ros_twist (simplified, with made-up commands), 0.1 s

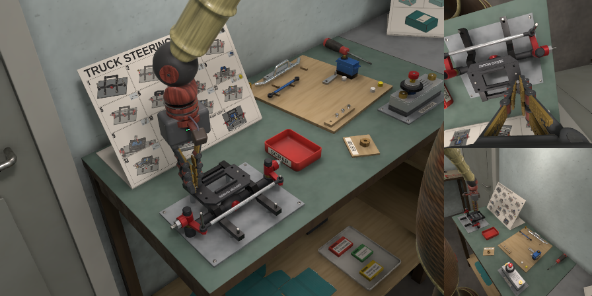R 489 446 959, -1 0 -100, 10 99 0, 7. Base. Camera -200 773 1621, 68 -40 -61, -55 -83 -7

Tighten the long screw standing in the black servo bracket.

twist: {linear: {x: 0.001, y: 0.006, z: 0.000}, angular: {x: -0.01, y: 0.03, z: 1.72}}
gripper: {position: 0.013}
cmd_vel: {linear: {x: 0.000, y: 0.000}, angular: {z: 0.00}}
